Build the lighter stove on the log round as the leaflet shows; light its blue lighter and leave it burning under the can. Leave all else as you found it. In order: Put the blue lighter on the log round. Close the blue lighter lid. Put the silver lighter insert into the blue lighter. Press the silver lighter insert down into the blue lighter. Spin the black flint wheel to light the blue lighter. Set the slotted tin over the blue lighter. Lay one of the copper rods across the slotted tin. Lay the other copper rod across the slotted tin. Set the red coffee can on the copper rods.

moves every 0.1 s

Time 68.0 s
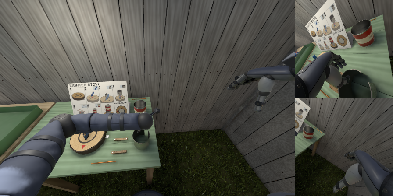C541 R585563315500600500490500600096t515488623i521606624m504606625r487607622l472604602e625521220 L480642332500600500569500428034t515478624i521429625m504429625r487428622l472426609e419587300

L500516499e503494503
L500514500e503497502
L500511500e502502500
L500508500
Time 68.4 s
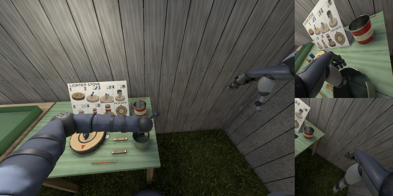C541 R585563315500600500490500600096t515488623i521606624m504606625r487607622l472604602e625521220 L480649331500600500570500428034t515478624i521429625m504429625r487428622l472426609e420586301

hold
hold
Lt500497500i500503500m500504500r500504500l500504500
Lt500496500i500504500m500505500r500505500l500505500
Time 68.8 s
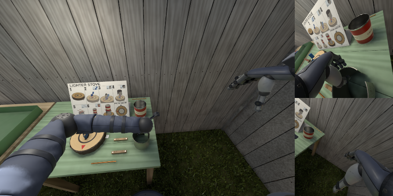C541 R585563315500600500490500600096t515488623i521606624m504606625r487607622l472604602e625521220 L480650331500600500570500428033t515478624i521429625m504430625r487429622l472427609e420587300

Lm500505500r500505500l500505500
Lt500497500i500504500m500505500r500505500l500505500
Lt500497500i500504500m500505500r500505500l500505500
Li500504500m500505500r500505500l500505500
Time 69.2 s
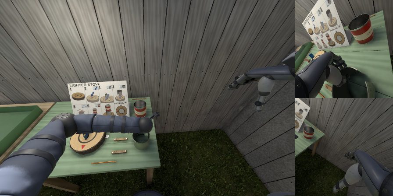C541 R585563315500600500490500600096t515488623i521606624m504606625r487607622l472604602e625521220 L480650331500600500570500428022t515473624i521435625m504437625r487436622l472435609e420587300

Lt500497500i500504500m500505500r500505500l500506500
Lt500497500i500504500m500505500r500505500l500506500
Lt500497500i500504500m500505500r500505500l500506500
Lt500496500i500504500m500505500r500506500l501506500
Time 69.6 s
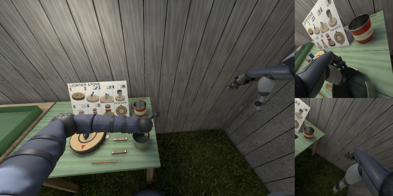C541 R585563315500600500490500600096t515488623i521606624m504606625r487607622l472604602e625521220 L480650331500600500570500428014t515470624i521439625m504443625r487442622l472441609e420587300

Lt500496500i500504500m500505500r500506500l501506500
Lt499496500i500504500m500505500r500506500
Lt499496500i500505500m500504500
Lt500496500i500505500l500501500
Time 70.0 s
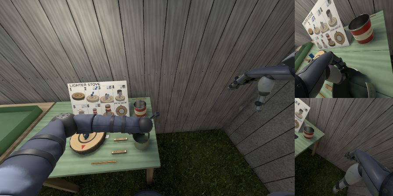C541 R585563315500600500490500600096t515488623i521606624m504606625r487607622l472604602e625521220 L480650331500600500570500428004t515466624i521444625m504448626r487448622l473447609e420587300

Lt500496500i500505500
Lt500496500i500504500
Lt500499500i500501500r500502500l500502500
Lt501492497i499504498m500503498r500504500l500504500
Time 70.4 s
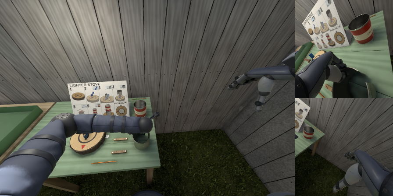C541 R585563315500600500490500600096t515488623i521606624m504606625r487607622l472604602e625521220 L480649331500600500570500428000t515463625i521448626m504449626r487449622l473447609e420587300

Lt502485494i499507496m500505497
Lt502480491i499510495m500507496
Lt502481493m501506497
L500500500
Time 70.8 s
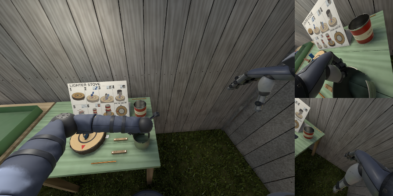C541 R585563315500600500490500600096t515488623i521606624m504606625r487607622l472604602e625521220 L480650331500600500570500428000t515460623i521448625m503450625r487453622l473451609e420587300

Lt502483493i499511496m501506497
Lm500507497
hold
hold
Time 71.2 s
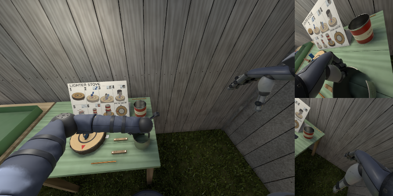C541 R585563315500600500490500600096t515488623i521606624m504606625r487607622l472604602e625521220 L480650331500600500570500428000t515460623i521449625m503450625r487453622l473451609e420587300

L500498500
L500494500
L499487500500501500500
L496480500500504500500e493481504
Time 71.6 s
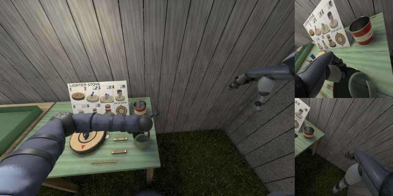C541 R585563315500600500490500600096t515488623i521606624m504606625r487607622l472604602e625521220 L480647332500600500569500428000t515460623i521449625m503450625r487453622l473451609e419586301

L491475499500509500500e485469504
L486473499500515500500e475468499
L479475498499522500500
L473478498499527500500
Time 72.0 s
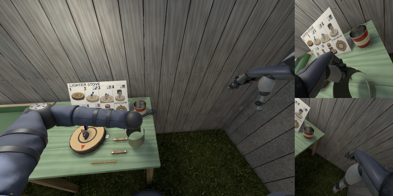C541 R585563315500600500490500600096t515488623i521606624m504606625r487607622l472604602e625521220 L472635331499600500547500412000t515460623i521449625m503450625r487453622l473451609e408573300

L470480498500530500500
L470481498500531500500
L471481498500531500500
L471481499500531499500
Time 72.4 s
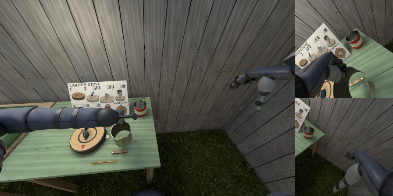C541 R585562315500600500490500600096t515488623i521606624m504606625r487607622l472604602e625521220 L460627330499600500503500400000t515460623i521449625m503450625r487453622l473451609e386564286

L470481498499531499500
L470481498499531500500t501483493
L470481498500531500500
L471482499500531500500
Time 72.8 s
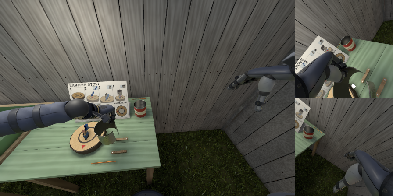C541 R585562315500600500490500600096t515488623i521606624m504606625r487607622l472604602e625521220 L449620329499600500463500407000t515460623i521449625m503450625r487453622l473451609e371558266

L472485499500530500500
L472487499500530500500
L472491499500530500500
L471494499500531500500
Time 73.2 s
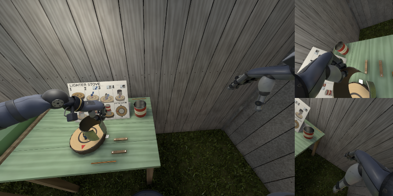C541 R585562315500600500490500600096t515488623i521606624m504606625r487607622l472604602e625521220 L435614329499600501423500436000t515460623i521449625m503450625r487453622l473451609e365557255

L471497498500531500500
L472499498500532500500e500502500
L472500498499532500500e502502506
L472500498499531500500e504502510
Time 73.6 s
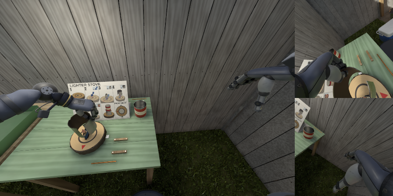C541 R585563315500600500490500600096t515488623i521606624m504606625r487607622l472604602e625521220 L422613328500600501403500478000t515460623i521449625m503450625r487453622l473451609e365559254

L475503498500527500500e504502510
L480504499500522500500
L487504499500516501500
L493504500500509501500
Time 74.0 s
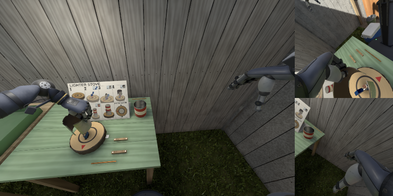C541 R585563315500600500490500600096t515488623i521606624m504606625r487607622l472604602e625521220 L414615327501600501400501507000t515460623i521449625m503450625r487453622l473451609e366560258

L497503500500504501500t500483493m501507496
hold
hold
hold
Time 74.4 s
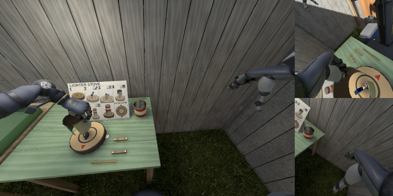C541 R585563315500600500490500600096t515488623i521606624m504606625r487607622l472604602e625521220 L414615328500600501400500509000t515460623i521449625m503450625r487453622l473451609e366560259

hold
L500504500500501501500
L500509501500502502500
L500517501499503502500
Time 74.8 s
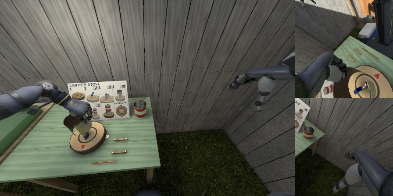C541 R585563315500600500490500600096t515488623i521606624m504606625r487607622l472604602e625521220 L414618328498600501401498511000t515460623i521449625m503450625r487453622l473451609e367560259

L501524501499503502500
L501529501
L500530500
L500528499
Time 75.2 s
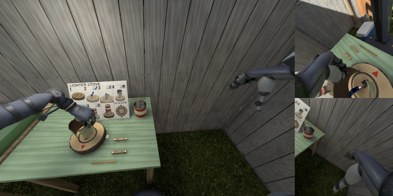C541 R585563315500600500490500600096t515488623i521606624m504606625r487607622l472604602e625521220 L414631328497600500401497513000t515460623i521449625m503450625r487453622l473451609e368564262

L500524500e502505503
L500517500
L500511500
L500507500
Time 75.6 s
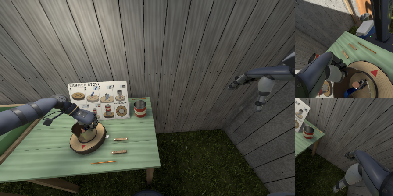C541 R585563315500600500490500600096t515488623i521606624m504606625r487607622l472604602e625521220 L414637328497600500401497513000t515460623i521449625m503450625r487453622l473451609e369567263

L500504500
L500502500
hold
hold
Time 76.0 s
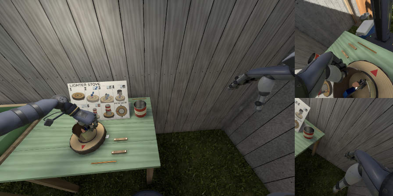C541 R585563315500600500490500600096t515488623i521606624m504606625r487607622l472604602e625521220 L414639328497600500401497513000t515460623i521449625m503450625r487453622l473451609e369567263

Lt500491497i499506497m501504498
Lt500499500i500501500m500501500
Lt500501500i500498500m500498500r500498500l500498500
Lt500502500i500497500m500497500r500497500l500497500
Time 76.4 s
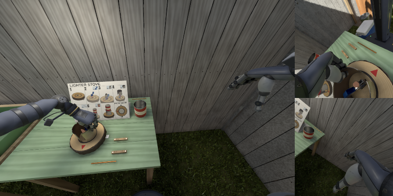C541 R585563315500600500490500600096t515488623i521606624m504606625r487607622l472604602e625521220 L414638328497600500401497513000t515463624i521448625m503449625r487452622l473450609e369567263

Lt500503500i500496500m500496500r500495500l500495500
Lt500508500i500490500m500489500r501493499l500487501
Lt500511500i500488500m500486500r500481501l500483500
Lt500507500r500485500l500487500
